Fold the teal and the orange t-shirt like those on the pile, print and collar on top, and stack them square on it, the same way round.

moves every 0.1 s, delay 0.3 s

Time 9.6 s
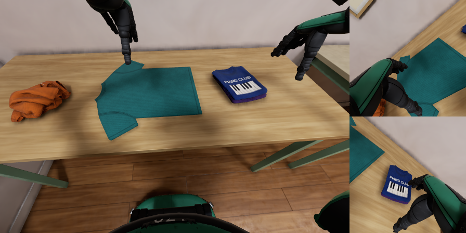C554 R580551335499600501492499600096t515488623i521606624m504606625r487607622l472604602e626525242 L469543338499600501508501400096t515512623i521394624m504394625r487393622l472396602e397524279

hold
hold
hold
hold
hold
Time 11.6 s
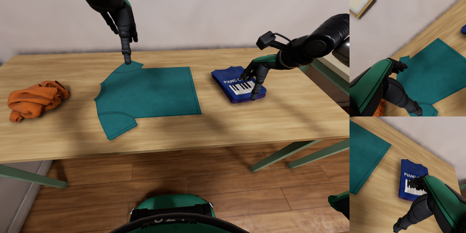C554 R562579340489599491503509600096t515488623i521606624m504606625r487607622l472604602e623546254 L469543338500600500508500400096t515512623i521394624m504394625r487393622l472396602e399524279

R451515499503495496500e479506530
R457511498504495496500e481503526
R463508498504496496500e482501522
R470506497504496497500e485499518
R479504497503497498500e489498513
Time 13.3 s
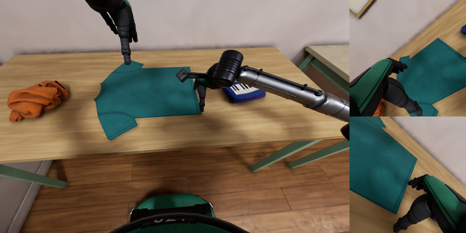C554 R524592340500600500491500600096t515488623i521605624m504606625r487606622l472604603e604553280 L469544337500600500508500400096t515512623i521395624m504394625r488394622l472396602e398525278

R500504500500501499500t500512500i500489500m500488500r500488500l501493503 L484519486t500488500i500511500m500512500r500512500l501507503
R500504499t500514500i500488500m500488500r500488500l500489503 L483521485t500486500i500512500m500512500r500512500l501512503
R499504499t500513500i500489500m500488500r500488500l500485502 L482523484t500487500i500511500m500512500r500512500l500516502
R500505499t500506500i500493500m500493500r500494500l500490500 L483525484t500494500i500507500m500507500r500506500l500510500
R500505500t501510499i500495499m500497499r500495500l500492500 L483527485t500490499i500505499m500503499r500505500l500507500
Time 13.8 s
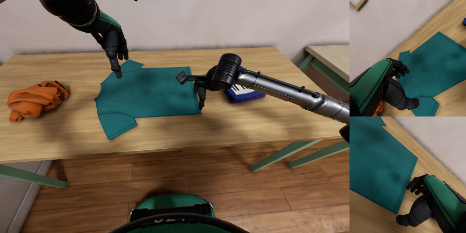C554 R524594340500600500492500600069t515504624i521589626m504589625r488589622l472595607e604554280 L462551332500600501508501400069t515496624i521411626m504411625r488411622l472404607e389529270

R500506500t500499500i500498500m500498500r500498500l500500499 L484528486t500501500i500502500m500502500r500502500l500501500
R499506500t500502500i500497500m500497500r500497500l500496500 L485528486t500498500i500503500m500503500r500503500l500504500
R500506500t500513498i500492499m500495500 L486530487t501487497i500508499m500505499e488503475
R500505500t500501500i500498500m500499500 L487531489t500499500i500502500m500501500l500501500
R500506500t500509498i500495499m500497499l500499500 L489530490t500491498i500505499m500503499l500501500
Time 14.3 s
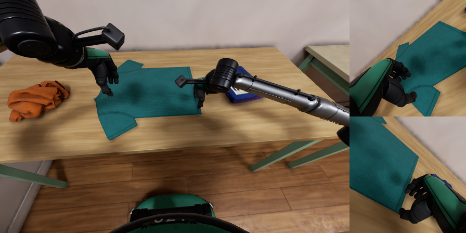C554 R523597340501600500492500600040t516521624i521575625m504576625r488575622l472578609e604555280 L452566323500600501508501400040t515479624i521425625m504424625r488424622l473422609e380535257

R500506499t500494501i500503501m500501500 L490530490t499506502i500497501m500499501
R500506499 L491529492
R500505500 L493529493t500506501
R500505500 L494528494
R500505500 L495527495
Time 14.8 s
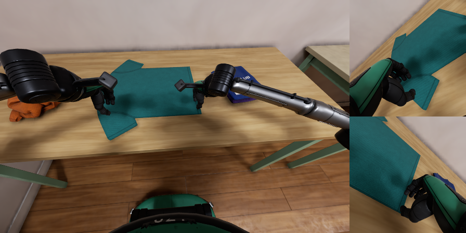C554 R523600340501600500492500600029t515527623i521570625m504572625r488574622l472575609e603556279 L446583317500600500508500400029t515473623i521430625m504428624r488426622l472425609e375537245

R500504500 L496525496
R499503500 L497522497
R499503500 L498519498
R500502500 L498515498
R501501499 L499509499
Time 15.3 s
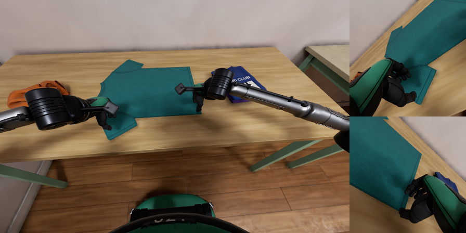C554 R523603340501600500492500600037t515521624i521573626m504573625r488574622l472575609e603557279 L443598314500600500507500400037t515479624i521427626m504427625r488426622l472425609e374540240

hold
R500500500
hold
hold
R499502501 L500502501
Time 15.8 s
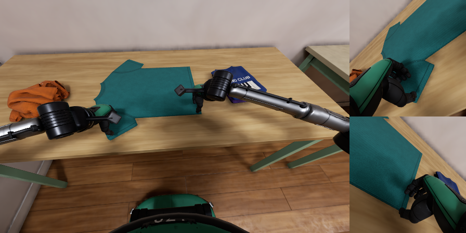C554 R523604340501600500492500600037t515521624i521573626m504573625r488574622l472575609e603558279 L442605313500600500508500400037t515479624i521427626m504427625r488426622l472425609e374542239

R498504502 L500504502
R497506502 L499506502
R498507502 L499507502
R498508502 L499508502
R498508502 L500508502
R499508501 L500508501
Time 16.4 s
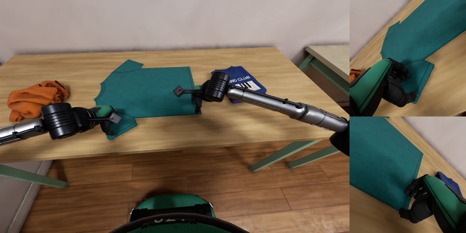C554 R522606341501600500492500600037t515521624i521573626m504573625r488574622l472575609e602559279 L441607314500600500508500400037t515479624i521427626m504427625r488426622l472425609e374542240

R500508500 L500508500
R500507500 L500506500
R500507499i500501500 L500505500
hold
R501507499499500500500m500500501
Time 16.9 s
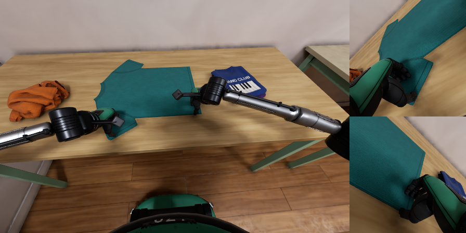C554 R522610342500600500492500600036t515521624i521572625m504573625r488574622l472575609e601560279 L441611314500600500508500400037t515479624i521427626m504427625r488426622l472425609e375544240

Ri501502500
hold
R500506499t500503500i500499501m500498501r500497500l500497500 Lt500497500i500503500m500503500r500503500l500503500
R500504500t500505500i500497501m500496501r500495500l500495500 L500503501t500495500i500506500m500505500r500505500l500505500
R500503502r500495500l500495500 L500503502r500505500l500505500
R500503502t499504500i500495500m500495500r500495500l500495500 L500503503t500496500i500506500m500505500r500505500l500505500
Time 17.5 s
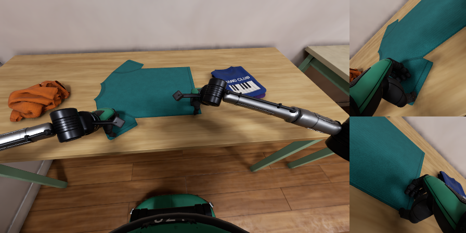C554 R522611343500600502492498600036t515521624i521572625m504573625r488574622l472575609e601561279 L441611315500600501508501400037t515479624i521427626m504427625r488426622l472425609e375544241

R500503502t499504500i500494500m500494500r500495500l500495500 L499503503t500496500i500506500m500505500r500505500l500505500
R500504502t500504500i500494500r500495500l500495500 L499503503t500496500i500506500m500505500r500505500l500505500
R500504502t500504500i500494500m500495500r500495500l500495500e499497502 L500503503t500496500i500506500m500505500r500505500l500505500
R500504502t500504500i500494500m500495500r500495500l500495500 L500503502t500496500i500507500m500505500r500505500l500505500
R500504502t500504500i500494500m500495500r500495500l500495500 L499503502t500495500i500507500m500505500r500505500l500505500
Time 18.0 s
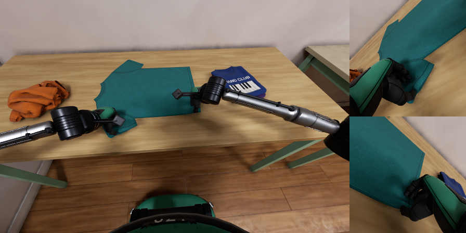C554 R521610344500600501492499600023t515528624i521566626m504566625r488566622l472567609e601561280 L441611316500600501507501400025t515474624i521435626m504434625r488434622l472433609e375544241

R500504502t500504500i500494500m500495500r500495500l500495500 L499503502t500495500i500507499m500505500r500505500l500505500
R501504502t500505500i500494500m500495500r500495500l501495500 L500503503t500495500i500508499m500505500r500505500l500505500
R500504502t500505500i500494500m500495500r500494500l501495500 L500503503t500495500i500507499m500505500r500505500l500505500
R500504502t500505500i500493500m500495500r500494500l500495500 L499503503t501495500m500505500r500505500l500505500
Rt500506500i500493499m500495500r500494500l500495500 Lt501494500i500505499m500505500r500505500l500505500
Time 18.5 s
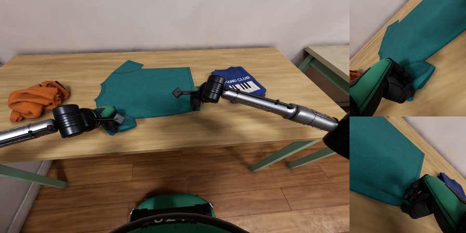C554 R521610345500600501492499600010t515533624i521558626m504558625r488558622l472560609e600560281 L441611318500600501507501400011t515469624i521444626m504442625r488442622l472441609e376545242

Rt500506500i500493499m500495500r500494500l500495500 Lt500494500i500505499m500505500r500505500l501506500
Rm500494499r500495500l500495500 Lt500493500m500505500r500506500l501505500
Rt500503498i500497499m500494499 Lt500498499m500505500
Rt501514496i499493498m500497499 Lt502479492i499510496m500505497
Rt503531487i498484494m501493496 Lt505463482i497519491m501509494
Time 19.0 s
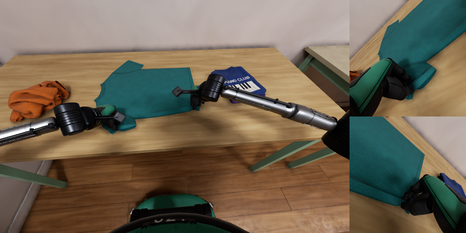C554 R521610346500600501492499600001t515536626i521552626m504552626r487549622l472552609e600560281 L441611319500600501507501400000t515465625i521450626m504449626r488449622l472449609e376545243

Rt506546475i497476488m501490493 L500503500t507451471i496526486m501512492
Rt506548471i498473486m501488493 Lt507453472i496525486
hold
hold
Ri497472485
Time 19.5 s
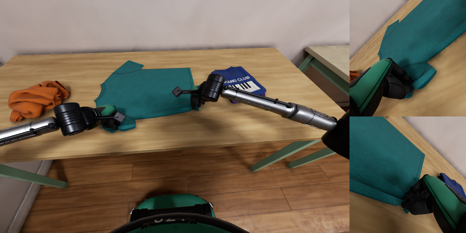C554 R521610346500600501492499600000t516539625i521552626m504549625r488547622l472549609e600560281 L441611319500600500507500400000t514461625i522451625m505450625r488453622l473451609e376545243

Rt506546471
hold
hold
Li496526486
hold
hold
Lt508455472m500515492
Rt506545472
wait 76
R500500501498500500500 L499495502498500500500
R500497502497500500500 L499488504e500494503
R500495503497500500500 L500484507498500499500m500515492e500491505
R500494502497500499500 L500483507497500499500e501493506
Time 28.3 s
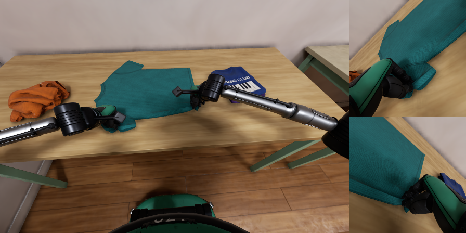C554 R521610346500600501492499600000t516542624i522553627m505550625r488547622l472549609e600560281 L441611319500600501508501400000t514460624i522451625m505449626r488453622l473451609e376545243

R500494502497500499500 L500483507497500500500
R500494503497500500500 L499482509497500500500
R500495504497500500500 L499482511497500500500
R500495504496500500500 L499483512497500500500
R500494505496500500500 L499483514497500500500
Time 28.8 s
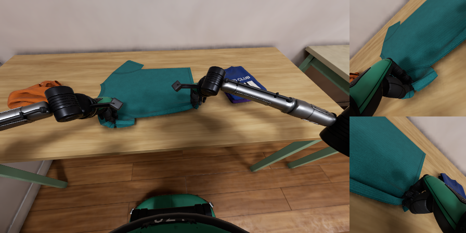C554 R521608347501600495492505600000t516543624i522554627m505550625r488547622l472549609e598559283 L441604321500600496508496400000t513460624i522451625m504449626r488453622l473451609e376542245

R499494505496500500500 L499483515497500500500
R500495505496500499500 L499483516497500500500
R500496505496500499500 L499484518497500499500
R500495507496500500500 L499486519496500499500
R500496507495500500500 L498488520496500500500
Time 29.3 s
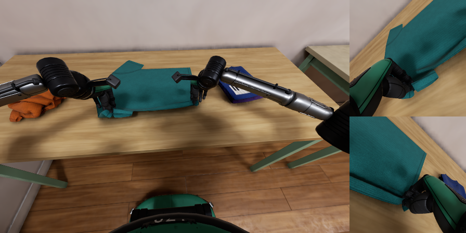C554 R521605349501599488493512599000t516543624i522554627m505550625r488547622l472549609e596557285 L440594328501599490508490401000t513460624i522451625m504449626r488453622l473451609e378540251

R499496507495500500500 L498490521497500500500
R499497507496500500500 L499491523497500500500
R500498507496500500500 L498494523496500500500
R500499506496500500500 L498496521497500500500
R500499504 L499498513498500500500
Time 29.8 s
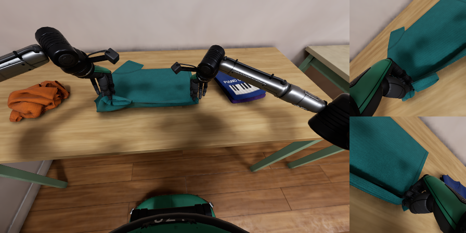C554 R521603352502598480493521598000t516543624i522554627m505550625r488547622l472549609e592556288 L439587338501599483508483402000t513460624i522451625m504449626r488453622l473451609e382539259

R499499501499500499500 L500499505
hold
L500499499501500500500
R501500500
hold
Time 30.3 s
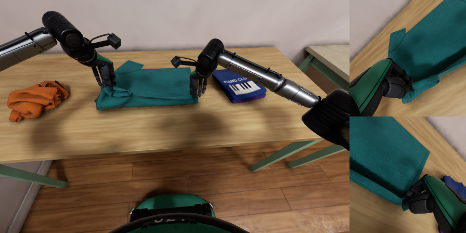C554 R521602354502597474493526596000t516543624i522554627m505550625r488547622l472549609e589555290 L439585347502598478508478403000t513460624i522451625m504449626r488453622l473451609e387539266

hold
hold
hold
hold
hold
L500500500
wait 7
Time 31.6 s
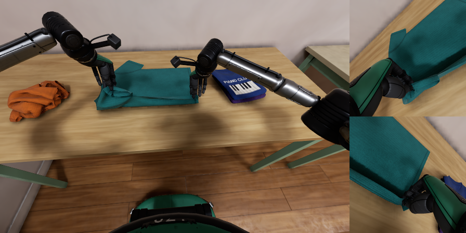C554 R521602354503597474493526596000t516544624i522554627m505550625r488547622l472549609e589555290 L439585347502598479508479403000t513460624i522451625m504449626r488453622l473451609e387539266

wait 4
R500500503498500500500 L499500510498500500500e506497508
R499500506496500500500 L499502520496500500500e512497515
R499500508495500500500 L499504524496500499500
R499502507495500500500 L498506523497500500500
R500502507496500500500 L498508521497500500500
R500502506496500500500 L498510520497500500500
R500503506496500500500 L499512519497500500500
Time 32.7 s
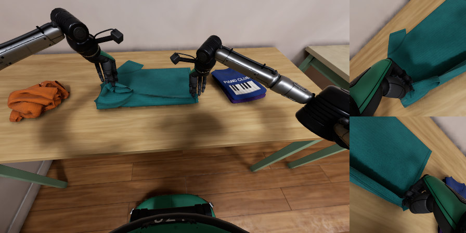C554 R520602357503595469493531595000t516544624i522555627m505551625r488547622l472549609e586555292 L438586355502596474507474404000t513460624i522450625m504449626r488453622l473451609e391539271

R499504506496500500500 L499513519497500500500
R500504505496500499500 L499514517497500500500
R500504504496500499500 L499515515497500500500
R500505504497500500500 L499516514497500500500
R499505504497500500500 L499517513497500500500
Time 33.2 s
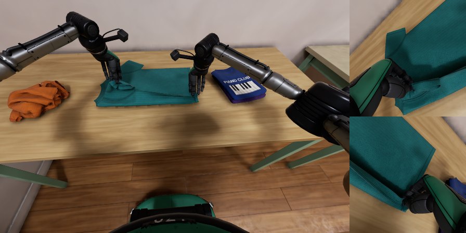C554 R520604360503592461493539592000t516544624i522555627m505550625r488547622l472549609e581555295 L437593365502594467507467406000t513460624i522450625m504449626r488453622l473451609e401541280

R500505503497500500500 L499517511498500500500
R500504503497500500500 L499516509498500500500
R500504502497500499500 L499515508498500500500
R500504502497500499500 L500515507498500500500
R500504502497500500500 L500514506498500500500
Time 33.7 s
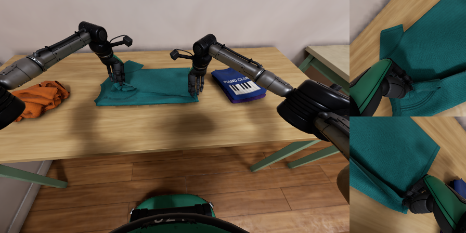C554 R520606362503589455493545589000t516544624i522555627m505550625r488547622l472549609e576554296 L436602372503592462507461408000t513459624i522450625m504449626r488453622l473451609e411543286

R500503502497500500500 L500512505
R500502501 L500507503499500500500
hold
hold
hold
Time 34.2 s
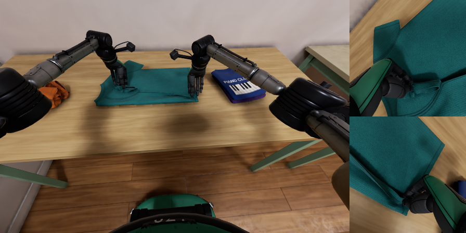C554 R520608363504587450494550586000t516544624i522555627m505551625r488547622l472549609e572554298 L436609375503591458507458410000t513459624i522450625m504449626r488453622l473451609e421545290

hold
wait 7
R500499500502500500500 L500499500502500500500
R500499499504500500500t504534480i496476489m500492495r499504500l499503501 L500499500504500500500t507464480i497520490m501510494r499496500l499497501
R500499499505500501500t501509494i498495496m499506498r499514501l498513501 L500499500505500500500t504489494i499501498m500495498r499485502l498489501
R500498500506500501500t499483501i499514499m500515500r499526502l499521501 L500499500505500501500t502514500i499481500m500482499r499476500l498476501
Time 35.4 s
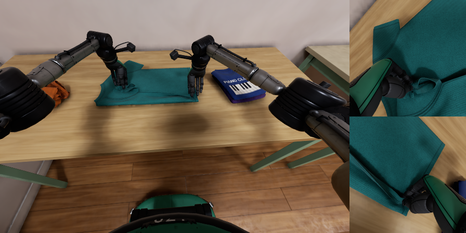C554 R520608363504587450494550586000t516544624i522555627m505551625r488547622l472549609e572554298 L436609375503591458507458410000t513459624i522450625m504449626r488453622l473451609e423545291

R500498502506500500500t499475501i499518499m500520500r501518500l501521500 L500499501505500501500t502521501i499477500m500483500r500482500l500478500
R500499502506500500500t500472501i499519498m501519500l502513499 L500498501505500500500t503526501i499477499m500482500r501491498l501488499
R500499502506500501500t500486500i499510499m500510500r501505498l502507499e509498497 L500498502505500500500t500513500i500489499m500492500r501494499l502494498e490497496
R500499503507500501500t500497500i499506500 L500498503505500500500t500504500i500498500l501497499
R500498504508500500500m500500501 L500498504506499500500t500499500
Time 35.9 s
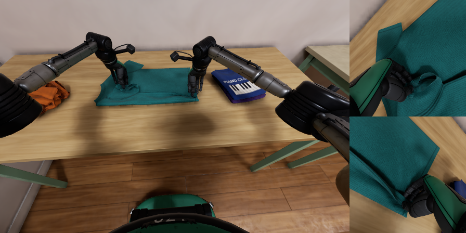C554 R520608364503591459493541591016t515533624i522565626m504564625r487568623l471568611e576555296 L436609376502594466507466406017t515468624i521436626m504435625r487433622l471431611e416547288

R500499504508500500500i500501500 L500499504506500500500
R499498505508500501500i500499500 L499498506507500501500t500499500
R500498507509500501500 L499498509508500501500
R500498509509500501500i500498501 L500499510508500500500
R499499511509500500500 L500499511507500500500
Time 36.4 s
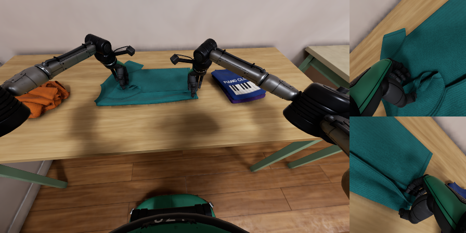C554 R520608366503596472493529596039t515520624i521575625m504573625r488573621l473575610e580555295 L436608378502597475507475403039t515480624i521426625m504427625r487427621l472425609e411546286

R499499512509500500500 L499498512507500500500
R499499511508500501500 L499498512506500501500
R500498510507500501500 L499499510505500501500
R500497510505500500500 L499498509505500500500
R500496510504500500500 L500496507504500500500
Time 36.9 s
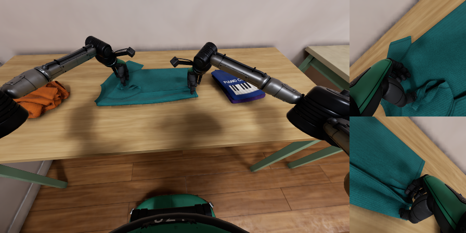C554 R519607372502599488492512599037t515520624i521573626m504573625r488573621l473575610e582556293 L436608384501599489507489401038t515480624i521427625m504427625r487427621l472425609e410547285

R499494509503500500500 L500493506
R499491508502500500500 L500490506502500500500
R499488508502500500500 L499487506502499500500
R499485507 L499485505502499500500
R500484507502500500500 L500484504502500500500
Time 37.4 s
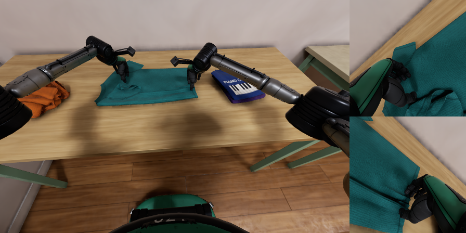C554 R519605378501600497492503600037t515520624i521573626m504573625r488573621l473575610e582556294 L435606389500600496507496400038t515480624i521427625m504427625r487427621l472425609e412547286

R500484506 L500483503
R500484505 L500483503
R499483505 L500483502
R499485505 L500485502501500500500
R499491503 L500491501
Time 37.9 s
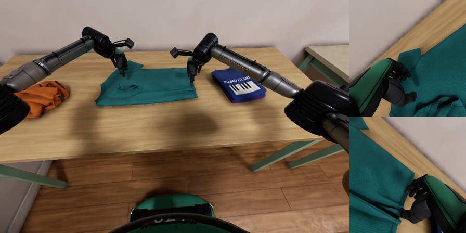C554 R519598382501600500492500600037t515520624i521573626m504573625r488573621l473575610e580554295 L435598392500600499508499400038t515480624i521427625m504427625r487427621l472425609e412545287

hold
hold
hold
R501500493e508498498
R501500486 L500499499
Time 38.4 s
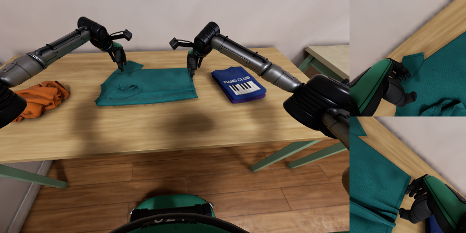C554 R518592384501600500492500600037t515520624i521573626m504573625r488573621l473575610e579551297 L435592393500600500508500400038t515480624i521427625m504427625r487427621l472425609e412542287

R501501481
R501502479
R502504477
R501506477500500501500
R501508479
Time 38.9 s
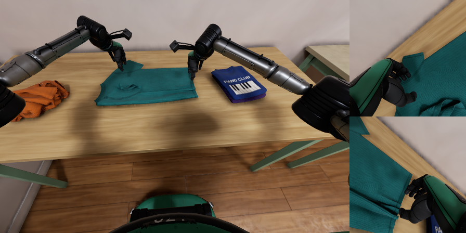C554 R519592378501600500492500600037t515520624i521573626m504573625r488573621l473575610e583551295 L435592393500600500508500400038t515480624i521427625m504427625r487427621l472425609e412542287

R501510482500500500500
R501513484
R500515486
R500518490
R500519492
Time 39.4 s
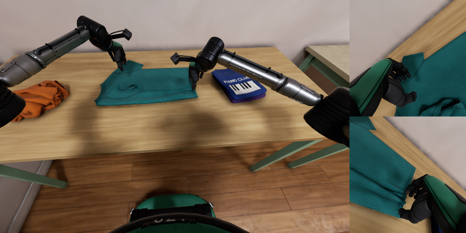C554 R520597367500600501492499600037t515520624i521573626m504573625r488573621l473575610e590554290 L435592393500600500508500400038t515480624i521427625m504427625r487427621l472425609e412542287

R500517494e501503497
R500514497
R500511499
R500510499
R500506500
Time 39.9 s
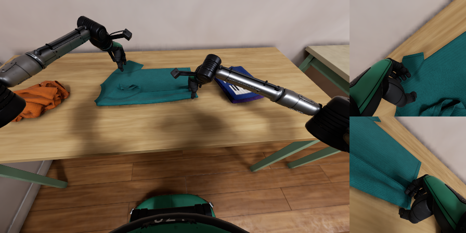C554 R520606362500600500492500600037t515520624i521573626m504573625r488573621l473575610e592558288 L435592393500600500508500400038t515480624i521427625m504427625r487427621l472425609e412543287

R500505500i501501499
hold
R501504499
hold
Ri500502501
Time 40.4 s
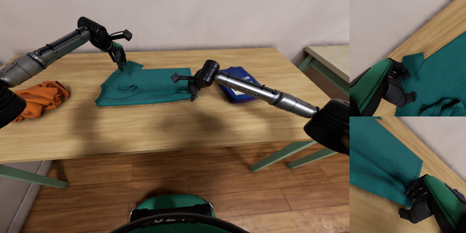C554 R520610363500600501492499600037t515520624i521572625m504572625r488573621l473575610e592559287 L435592393500600500508500400038t515480624i521427625m504427625r487427621l472425609e412542287

Rm499501500
R500503498
R500504496
R501504493i501502501m500501500
R501504491
R501504491
R501504490i500497500
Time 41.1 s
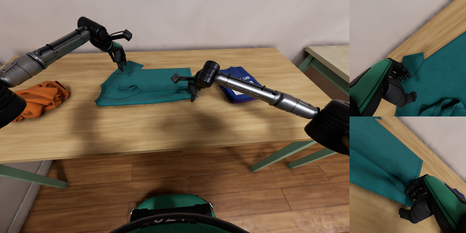C554 R520610362500600501492499600038t515520624i521574625m503573625r488573621l473575610e592559287 L435592393500600500508500400038t515480624i521427625m504427625r487427621l472425609e412542287

R501504491
R501503491i500496500
R501503492i500495499m500499501
R501504494i500495499
R501504496i500495499
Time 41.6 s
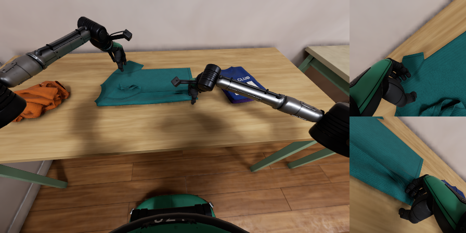C554 R520610357500600502492498600040t515520624i521576626m504574625r488573621l473575610e594560285 L435592393500600500508500400038t515480624i521427625m504427625r487427621l472425609e412542287

hold
R501503498
hold
R501502499t500503500i500496500m500498500r500498500l500498500
R501497499t500507499m500497499r500494500l500494500
R501491499t500502500i500498500m500498500r500498500l500499500
R500484501t500507499i500497499m500497499r500495500l500496500
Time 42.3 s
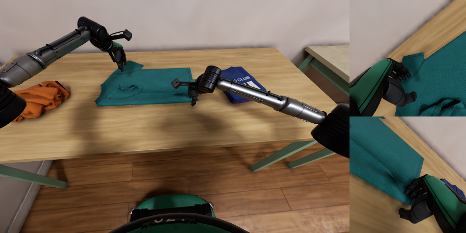C554 R520610355500600501492499600037t515520624i521573625m504573626r488573621l473575610e595560284 L435592393500600500508500400038t515480624i521427625m504427625r487427621l472425609e412542287

R499481502t499498500i500501500m501500500r500502500l500502500
R499481504m500501500
R498482506e498491506
R497483510500499500500
R496484514
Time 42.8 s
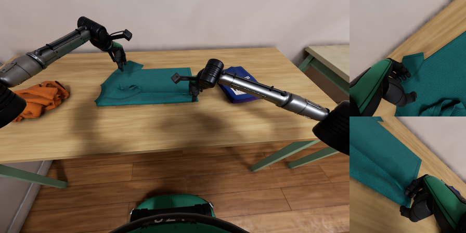C554 R520604356500600500492500600027t515527624i521569625m504569625r488568621l472571610e595558285 L435592393500600500508500400038t515480624i521427625m504427625r487427621l472425609e412542287

R495486518500498500500
R494488520500497500500
R494490522500497500500
R495493522500498500500
R495496519500498500500
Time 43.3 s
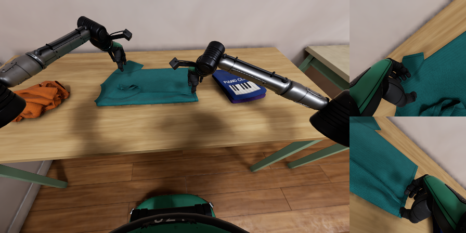C554 R518596362500600500490500600032t515523624i521571625m504571625r488571622l472573610e592554289 L435592393500600500508500400038t515480624i521427625m504427625r487427621l472425609e412542287

R495498515501498500500
R497499508
R499499503
hold
hold
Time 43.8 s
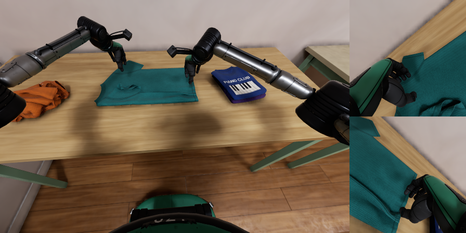C554 R515592372500600500486500599033t515523624i521571625m504571625r488571622l472573610e585553294 L435592393500600500508500400038t515480624i521427625m504427625r487427621l472425609e412542287

hold
B504501497
B510502493
B518502487
R500502502 B524503483
B529504480
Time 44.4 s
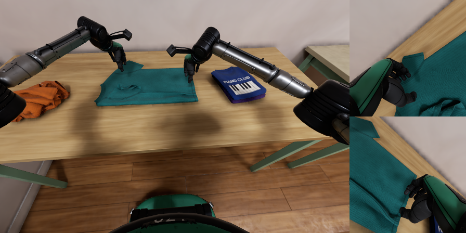C554 R515592373500600501486499599033t515523624i521571625m504571625r488571622l472573610e584553294 L435592393500600500508500400038t515480624i521427625m504427625r487427621l472425609e412542287

B531505479
B531505478
B530504478
B528504480
B523503483
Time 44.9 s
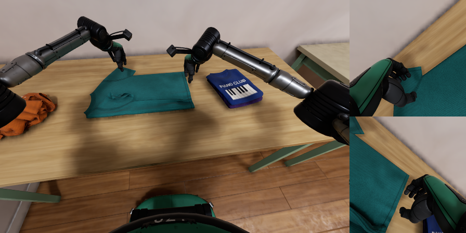C554 R515592373500600500486500599033t515523624i521571625m504571625r488571622l472573610e585553294 L435592393500600500508500400038t515480624i521427625m504427625r487427621l472425609e412542287

B517502488
B510501493
hold
hold
hold
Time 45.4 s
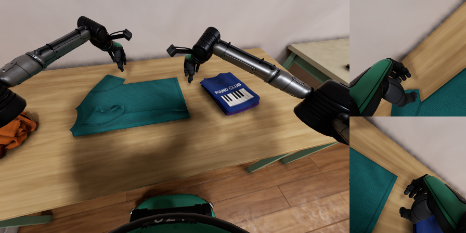C554 R515592373500600500486500599033t515523624i521571625m504571625r488571622l472573610e585553293 L435593393500600500508500400038t515480624i521427625m504427625r487427621l472425609e412542286

hold
hold
hold
hold
hold
